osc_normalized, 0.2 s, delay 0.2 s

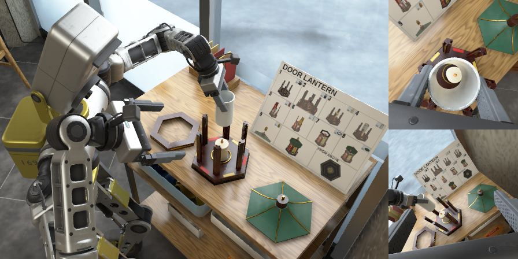R 322 -167 547, 73 49 -48, 43 -87 -24, 110. L 455 203 284, 42 -7 -91, -17 -99 -1, 58. Base. Camera 410 -696 1133, -4 67 -74, 100 5 -1

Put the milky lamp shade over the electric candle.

[0.000, 0.000, 0.000, 0.000, 0.000, 0.000, -1.00, -0.002, -0.014, -0.194, 0.000, 0.000, 0.000, 0.07, 0.000, 0.000, 0.000]
